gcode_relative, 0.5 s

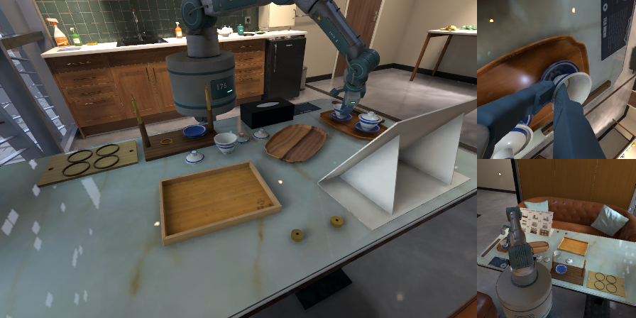R 659 265 802, -24 42 -87, -44 75 49, 5. Base. Camera 988 -703 1187, -60 57 -56, 71 71 -3

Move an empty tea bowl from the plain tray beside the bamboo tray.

G91 G1 X1.6 Y-64.9 Z33.7 A-0.2 B0.3 C13.9 S0.1
